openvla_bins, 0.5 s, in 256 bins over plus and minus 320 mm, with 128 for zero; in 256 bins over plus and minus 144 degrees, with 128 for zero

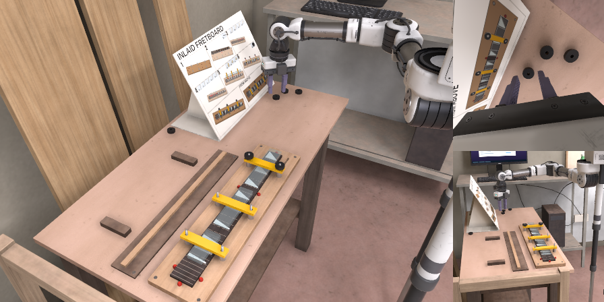R 181 -223 1427, 2 79 61, 98 -15 15, 39. Base. Camera 753, -2 -79 -62

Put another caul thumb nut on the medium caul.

128 129 130 128 128 128 89 128 128 128
